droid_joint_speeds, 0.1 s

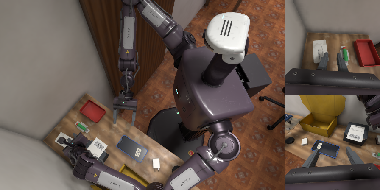R joints -50 136 30 135 4 -6 -85, 404 -1 156, 29 76 -58, 93 -36 0, 78. L joints 72 26 -73 68 -50 0 -111, 677 0 95, 37 -60 -71, -82 -57 6, 25. Torso joints 735. Base. Camera 370 245 1024, -9 -39 -92, -97 23 0

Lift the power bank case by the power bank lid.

[0.00, 0.00, 0.00, 0.01, 0.00, -0.01, 0.00, 0.29, 0.05, -0.21, -0.09, -0.27, 0.01, -0.44, 0.30, 0.48, 0.000, 0.000, 0.000, 0.00]
